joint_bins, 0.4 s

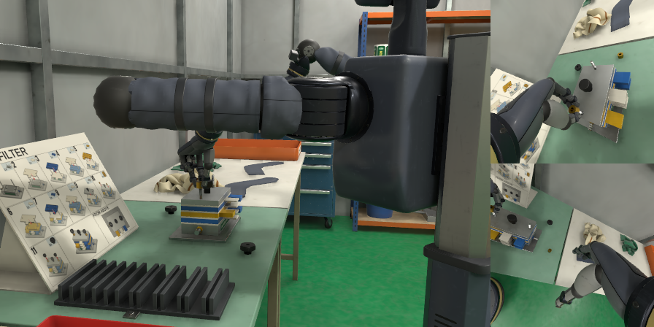R joints 93 39 -70 86 89 -84 19, 591 -152 291, -19 2 -98, 85 51 -16, 96, tips 15 -12 123, 21 106 124, 4 106 125, -13 107 122, -28 104 102. L joints 93 54 -96 123 53 -73 75, 514 182 148, 0 0 -100, -100 2 0, 10, tips 15 -31 124, 23 -53 125, 6 -58 125, -10 -43 56, -22 -42 51. Torso joints 657. Base. Camera -500 791 398, 79 -59 -17, -59 -80 1

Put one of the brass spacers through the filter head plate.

128 128 128 128 128 128 128 255 128 128 128 128 128 128 128 128 128 128 128 128 128 128 128 124 128 126 127 123 130 130 0 128 128 128 128 128 128 128 128 128 128 128 128 128 128 128 128 128 128 128
